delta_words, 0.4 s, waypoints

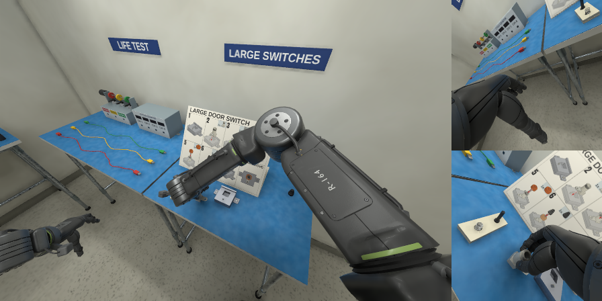R -113 527 345, 4 100 2, 15 -3 99, 16, tips 13 24 105, 20 53 105, 5 52 106, -8 36 49, -18 35 44. L -452 529 191, 0 100 0, 17 0 -99, 81, tips 13 10 103, 18 -89 104, 3 -90 105, -11 -90 102, -24 -88 86. Base. Head -10 40. Camera 565, 0 65 76, 100 1 0

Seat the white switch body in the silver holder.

R left 1 up 16 tipnear 1 ccw 11 open 11t500493500i500507500m500508500r500499501l500499501 L right 0 tipaway 0 B500500500 E500500
